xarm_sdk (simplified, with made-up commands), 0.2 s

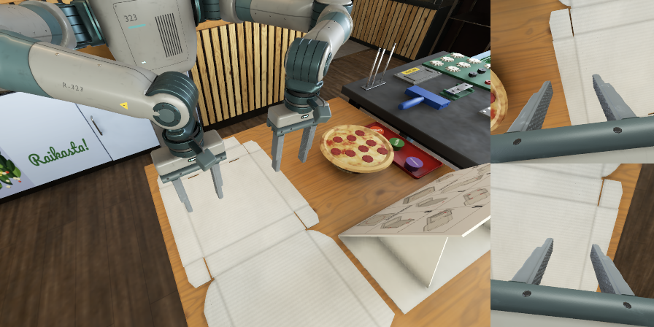R 670 -89 124, 0 0 -100, -4 -100 0, 65. L 676 150 125, 0 -6 -100, -8 -100 6, 70. Base. Camera 1011 -139 571, -63 30 -72, 49 87 -6
right.set_servo_cartesian([670.1, -89.4, 123.6, -179.9, -0.2, -2.2])
right.set_gripper_position(431)
left.set_servo_cartesian([676.5, 150.1, 124.7, 176.5, -0.1, -4.3])
left.set_gripper_position(465)
base.move(0.0, 0.0, 0.0)

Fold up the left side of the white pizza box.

right.set_servo_cartesian([669.4, -90.3, 91.8, -179.9, -0.2, -2.2])
left.set_servo_cartesian([676.5, 149.7, 92.8, 176.4, -0.1, -4.3])
